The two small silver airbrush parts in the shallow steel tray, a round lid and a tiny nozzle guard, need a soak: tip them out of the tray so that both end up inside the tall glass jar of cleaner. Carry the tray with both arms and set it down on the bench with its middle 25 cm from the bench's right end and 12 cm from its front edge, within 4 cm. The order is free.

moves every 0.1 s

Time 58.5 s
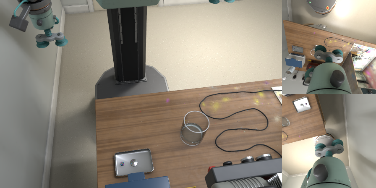C552 R440601367500600500401500487040e410535432 L561597412500600499599500515040e591532475

hold
R505506497499500500500 L499503499500499501500
R511516491498500500500 L496509497501497502500
R519526485497500500500 L493515494502495503500
R525534480497500499500 L492520491503494504500
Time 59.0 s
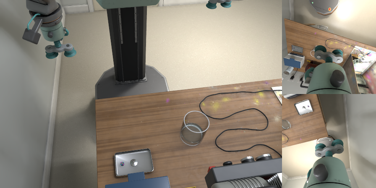C552 R446610362500600496401499486040e412538428 L558602410497600501598503520040e593534472

R528538478496500499500 L491523490503493504500
R528538479495500499500 L490523490503492504500
R528538479495500499500 L490523491503491505500
R528538479495500499500 L489524490503491505500
R528539479494500499500 L489526489503491506500
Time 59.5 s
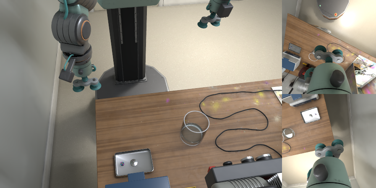C552 R462631350501599489401500487040e421551416 L553615404488599506593509536040e595541462

R527540479494500499500 L489527489503491506500
R527540479494500499500 L488528489503491506500
R526540479494500499500 L487529488504490506500
R525540479493500499500 L486531487504489506500
R525541479493500499500 L485534486504489507500e506530479
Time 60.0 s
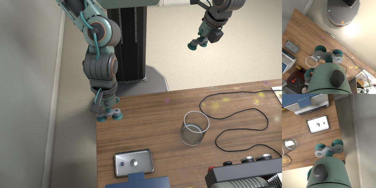C552 R475651340502598479401499487040e435568407 L547630398476597510584515552040e597553451

R525541480493500499500 L485536485504488507500e506534479
R524542480492500498500 L484538484505487508500
R522541481491500498500 L482541484505486509500
R519539482491499499500 L481543483505485509500
R516536485490499499500 L481544482505485509500
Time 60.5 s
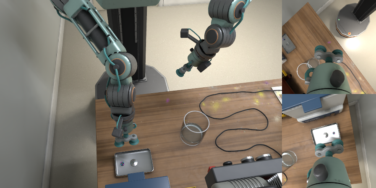C552 R488675328505593465401500486040e448589403 L536654388458590511564521574040e598573439

R512533488490500499500 L481545481505485509500
R507526491492500499500 L483540484505486508500
R504519494493500499500 L485532487504488506500
R501510497495500499500 L490520492502492504500
R500503499 L496508497
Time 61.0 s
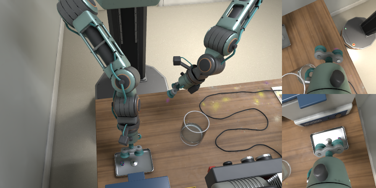C552 R491686325506589454401500486040e451600403 L529671381446584509545520587040e596591432

hold
hold
R500501501 L500500500
R501509502 L498502498500499501500
R501516503 L495505495501497502500
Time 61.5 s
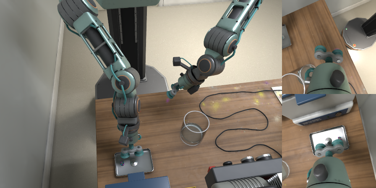C552 R491689325506588454401500486040e451601403 L528672380445583508543521588040e596591432

R501518502 L493507493502495503500
R501516501 L491508492503494504500
R500512502502500500500 L490509493503493504500
R499507503504500500500 L491509493502493503500
R499504509504500501500 L491509493502493504500
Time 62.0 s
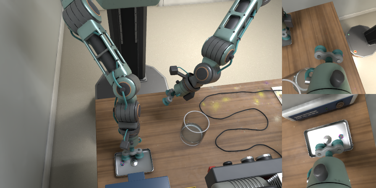C552 R492695326506590456401500486040e453607404 L524676376439579505533519593040e594598431

R498501515504500501500 L491508493502494504500
R497500521504500501500e488487497 L491508493502494504500
R496500526504500501500e485486494 L491508493502493504500
R495500529505500500500e483483495 L492508494502493504500
R496500533505500500500 L492507494502493504500
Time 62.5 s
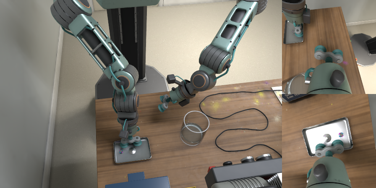C552 R489696340505593464401500486040e447600402 L519681372432574500518516597040e592606430

R496500535505500501500 L492507495503493503500
R495500536505500501500 L492507495503494503500
R495500535504500500500 L492507495502494504500
R495500533504500500500 L492507495502493504500
R496501531505500501500 L493506496502493504500
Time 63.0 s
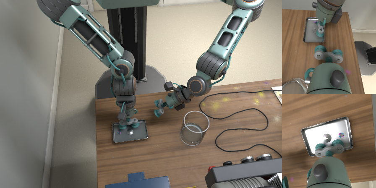C552 R487696359504596471401500486040e440592401 L514685369428569495505512599040e591612429

R496500527505501501500 L493506496502493504500
R497500522505500501500 L493506496503493504500
R498501516506500501500 L492506496503494504500
R498501508509500501500 L492506497502494504500
R499501503512500502500 L493506497502493504500
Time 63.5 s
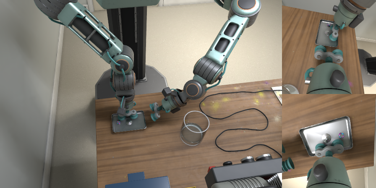C552 R486696368503598481401500486040e438590401 L510688367424564490493507600040e590619430

R500502501514500502500 L494505497502493504500
R500503501514500502500 L494505497502493503500
R500503501509500501500 L494505498503493503500
R500503501503500501460 L494505499503494504500
R500505501 L494503499502495504500
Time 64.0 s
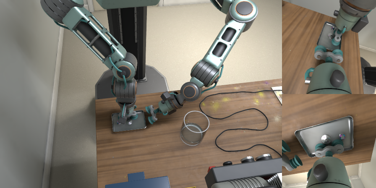C552 R486698368499600500401499486040e442594401 L507691366421559483480501598040e590625431

R500505500500500500500 L496503499501496502500
R500503500 L498501499500497501500
hold
hold
hold
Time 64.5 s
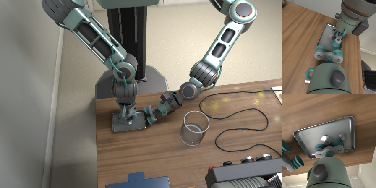C552 R486699368500600500401500486000e442595401 L506691366421558480476500597040e590627432

hold
L495503499
R500500500501500499500 L491506499
R502498501504500498500 L497502501497499501500e502507503
R505494502508500496500 L507496504494499501500e514506511
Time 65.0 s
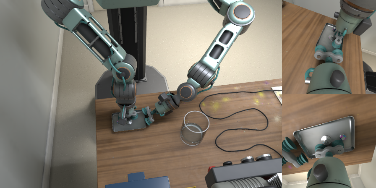C552 R486699368501600502401501487000e442595401 L504693365421557479476502597040e589629432

R508491503512500494500 L514493507490499502500e522505516
R509489503514500493500 L515493508488498503500e523503516
R508489502514500493500 L511494506488498502500e520504516
R507490501514500494500 L507495504488498502500e514506513
R506491501513499494500 L501498501488499503500e508509511
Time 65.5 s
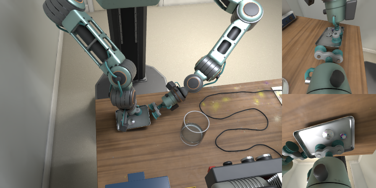C552 R491692370512595528402516489000e443597401 L510689369419547464472523593040e600631440

R505491501513499493500 L497500498488499503500
R504491499512500492500 L495499497489498502500
R504492498512501491500 L494496496488498502500
R503492499512501489500 L496492497487498503500
R503491499511501487500 L498489498486498503500
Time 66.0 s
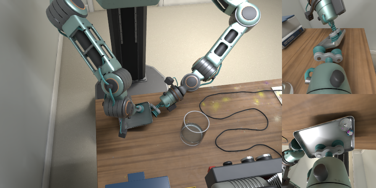C552 R493687369527584548406534495000e443602401 L508687367419534452468543585040e601636443

R502491499510502485500 L498487498486498503500
R500492499509503484500 L495487498487498503500
R499493499508504483500 L492488497487498503500
R499494498507504483500 L490489497487498503500
R498495499506504483500 L490490496487498502500
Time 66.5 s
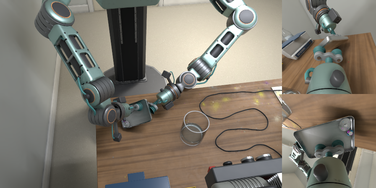C552 R492682368552565556419559506000e433608400 L504680366419516443463561570040e600640445

R497496499506504483500 L489492497487499502500
R497496499506504483500 L487494498488500502500
R497497499506504485500 L487496498489501501500
R497498498507503486500 L486497496489501500500
R497498498508502487500 L485498495489501500500
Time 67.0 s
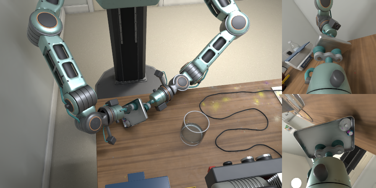C552 R490679367570542557439578517000e422616400 L497677364419502442462574556040e594645444

R496498497509501487500e507524505 L484500494488501500500
R496499496510501488500 L484501493488500500500
R497500496509500490500 L486502494490500501500
R498501498507500492500 L489502496492500501500
R500502500 L494501497
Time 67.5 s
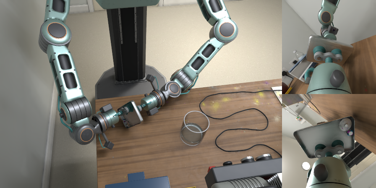C552 R487678365577520561455585529000e426627403 L489678361418491443462583541040e584651441

R502503501502500499500
hold
R502503502 L500500500499500500460
L500500499
hold
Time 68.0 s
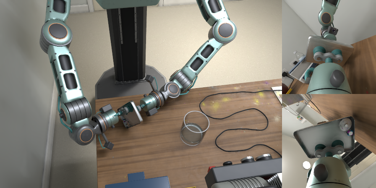C552 R487678365577520561455585529000e427628403 L489678361418490443462583540040e583651440

hold
hold
hold
hold
hold
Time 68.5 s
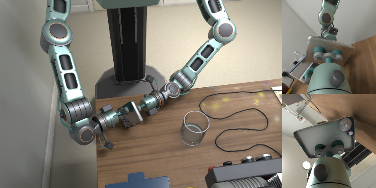C552 R487678365577520561455585529000e427628403 L489678361418490443462583540000e582651440

R506493501501504500500 L503490499501504500500
R511482500501508500500 L508479498500508500500
R519472499500510500500 L516469497499510501500e518479497
R527468498500511500500 L523465497499511501500e521477499
R532468497500511500500 L529466496500511501500
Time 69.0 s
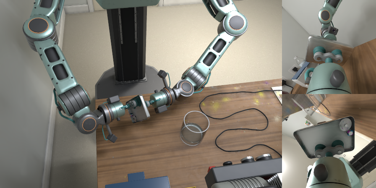C552 R497665364585520548460584536000e417623402 L498665360410490457468583546000e590643439

R535470496501510500500 L532468495500510501500
R537474495501509500500 L534472494500509501500
R539475494500509500500 L536474493499509501500
R541478494500508500500 L538477494499508500500
R542480494500508500500 L539480494500507500500
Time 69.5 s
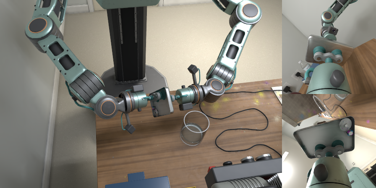C552 R518651361592521534465584542000e419623402 L518651356405489472476583551000e599632440

R543483494500508500500 L540483493500508500500
R543486493500508500500 L541485493500508500500
R544489493500508500500 L542489493500507500500
R545491493500508500500 L543491493500507500500
R546495493500507500500 L543495493500507500500
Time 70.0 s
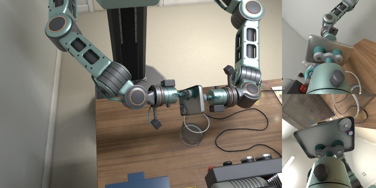C552 R542645357596521521471584546000e436621402 L541645353402489486483583554000e600629440

R545498492500507500500 L542499492499507500500
R538501493500506500500 L536502493499506500500
R529503495500505500500 L527503495500504500500
R516502498 L514502498
hold
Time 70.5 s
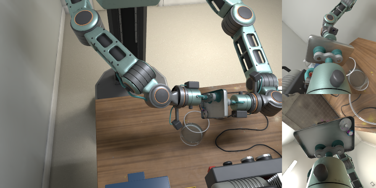C552 R557646354597522513475584548000e455619406 L557645350401488494487583555000e590631433

R500499500500501499500
L498500500
hold
R500500500 L499500500500500499500
R498500501501500496500 L496500500500500497500
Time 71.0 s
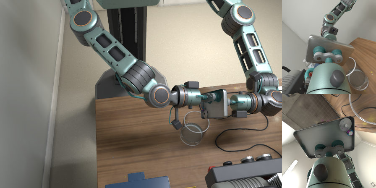C552 R557646354597521512476584548000e455619406 L556645350401489494488583555000e590631433

R494499501501500493500 L493500501500500493500
R491499501501500490500 L490499501501500490500
R490500501502500488500 L489500500502500488500
R489501500502500487500 L489501500502501487500
R490501500502500487500 L489501500502501487500
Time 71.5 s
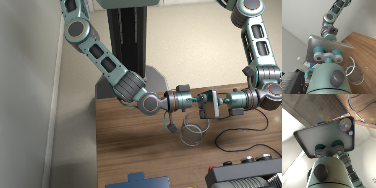C552 R552646354599502513492586550000e449628406 L552646350401508494503582557000e595622434

R491502500502500487500 L490502500502500487500
R491502499501500487500 L490502500501500487500
R491502499501500487500 L489502499501501487500
R491501499502500487500 L489502499502501487500
R492501499502500489500 L490502500502500489500
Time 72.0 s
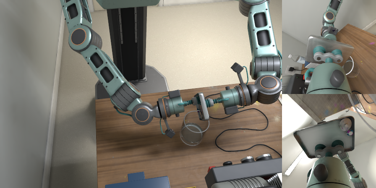C552 R546647354596475512515583553000e449637410 L546647349406534494525577559000e596608432

R494500500501500491500e510503505 L493501500501500492500
L496500500501500495500
hold
hold
L499500500
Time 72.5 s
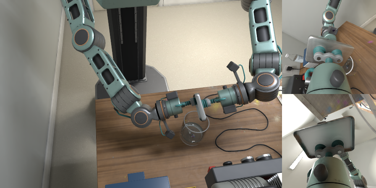C552 R545647354595470512519582554000e452637411 L545647349408540494529575560000e595604431

hold
hold
hold
hold
R500498500 L498499501500500500500
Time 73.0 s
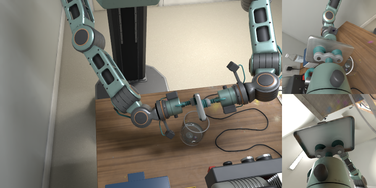C552 R545647354595470512519582554000e452637411 L545647349408540494529575560000e595604431

R495492502498499503500 L494492502498499503500
R487487504496497506500 L487487505496497507500
R473492509495495509500 L473491509495496509500
R461501513494495509500 L462499513494495510500
R457510514494495509500 L458508515494495509500
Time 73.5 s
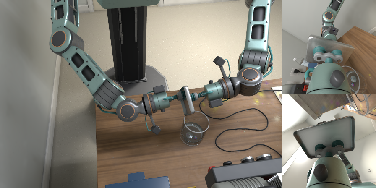C552 R535645357597483520505587549000e433637407 L535644353405527486515582556000e600604435

R457516514495495508500 L459513514495496508500
R460521513495495508500 L462519514495496507500
R462525512495495508500 L464522513495496507500
R463529511494495508500 L466526512494496508500
R465532510493495508500 L468529511493495508500
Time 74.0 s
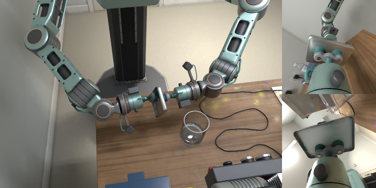C552 R512658364595502530486592538000e412636407 L512657360404508474495589546000e598616435

R470536509493494509500e487494499 L473533510493494508500
R475540507492493510500e498492498 L479537509493493508500
R483539504493493508500 L487536506493493506500
R489535502494494505500 L494532504494494504500
R494526501496496502500 L498524502496495501500
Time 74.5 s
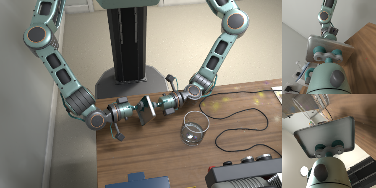C552 R502677368590518540471593524000e412633405 L503676363407492463479592533000e590638436

R496515499497498501500 L500513501498497499530
R497507499 L501505500
R498503499
hold
hold
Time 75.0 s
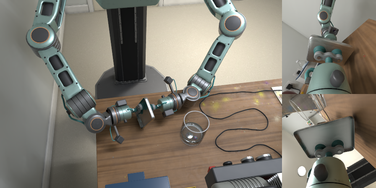C552 R501679367589518541471593521000e415633405 L503678363408493461479593532040e588640437

hold
hold
hold
R503502502499499504500 L506499502504500499500
R506503503497499508500 L512498504509500498500
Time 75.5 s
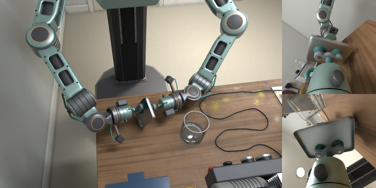C552 R502680367589521541469593520000e415632405 L504678364408494461480592534040e590639437

R509504504495499512500 L519497506512500498500
R510505505494499515500 L523497507514500499500
R510506506493499515500 L523498506515499499500
R510506506493499515500 L522501506516499499500
R509507505493498515500 L520503506516499498500
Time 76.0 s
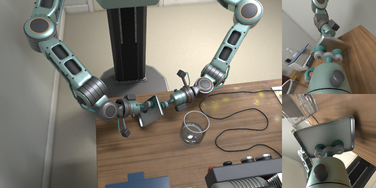C552 R507682370577551538443582507000e417623402 L516677367409509460482579559040e601630441

R509507505493498515500 L518504505515500497500
R509508505493499515500 L516506505516501496500
R508509505493499515500 L514507505516501496500
R507509505492498515500 L513509505516501495500e507489503
R507509504493499515500 L513510505516502495500
